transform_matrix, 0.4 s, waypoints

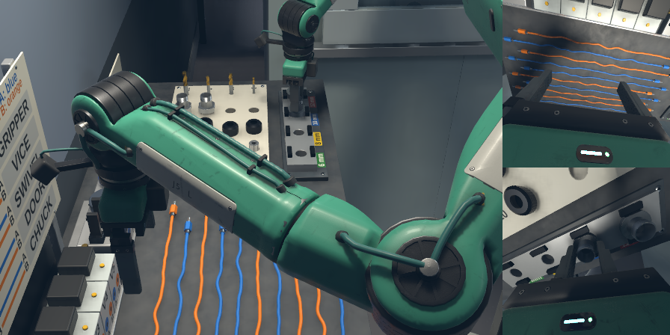R 379 -417 922, 0 0 -100, -25 -97 0, 35. L 619 295 1117, 0 0 -100, 0 -100 0, 110. Base. Camera 456 890 1676, 2 -81 -59, -100 -1 -2
right matrix: 0.968 -0.250 0.002 0.379 -0.250 -0.968 -0.005 -0.417 0.004 0.004 -1.000 0.922; gripper: 0.035
left matrix: 1.000 0.000 -0.002 0.619 0.000 -1.000 0.000 0.295 -0.002 0.000 -1.000 1.117; gripper: 0.110
base: 0.000 0.000 0.000

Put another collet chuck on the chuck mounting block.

right matrix: 0.968 -0.250 0.001 0.381 -0.250 -0.968 -0.004 -0.417 0.002 0.003 -1.000 0.923; gripper: 0.043
left matrix: 1.000 0.000 -0.002 0.619 0.000 -1.000 0.000 0.296 -0.002 0.000 -1.000 1.117
